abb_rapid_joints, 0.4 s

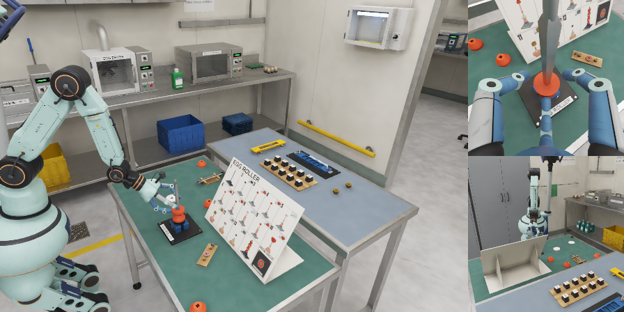R joints 25 25 137 5 -40 123, 436 -246 126, 65 -41 -64, -73 -57 -38, 58, tips 0 -38 147, 35 18 147, -29 17 146. Torso joints 262. Base. Camera 78 -1210 902, 49 73 -48, 83 -55 1
MoveAbsJ [25.1,25.2,136.9,5.3,-39.6,123.1], vmax, fine, tool0;
g_MoveTo 57.8;
Set_thumb [0.0,-37.8,146.8];
Set_index [34.8,18.3,147.0];
Set_middle [-28.9,17.3,145.7];
Set_torso [262.1];
Set_base [0.0,0.0,0.0];

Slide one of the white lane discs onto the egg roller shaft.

MoveAbsJ [21.6,17.2,141.0,3.1,-32.1,121.9], vmax, fine, tool0;
g_MoveTo 67.4;
Set_thumb [0.0,-41.8,146.8];
Set_index [36.8,21.3,147.0];
Set_middle [-36.1,21.0,146.4];
Set_base [0.0,-0.1,0.0];
